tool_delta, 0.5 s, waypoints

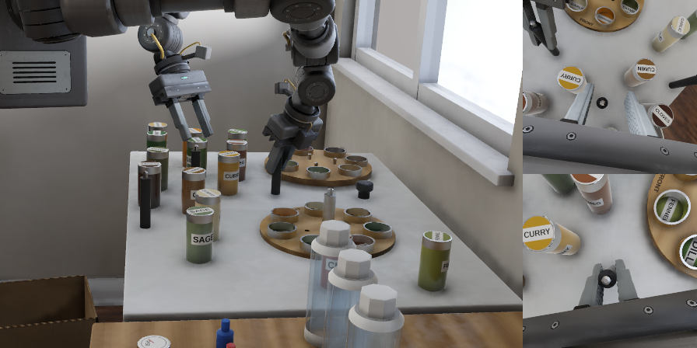R 53 450 1494, -30 90 32, 73 0 68, 18. L -108 381 1463, 40 82 -41, -72 0 -70, 44. Camera 514, 2 30 95, 100 -5 0

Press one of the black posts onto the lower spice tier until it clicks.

R528557467488500525482 L500500500
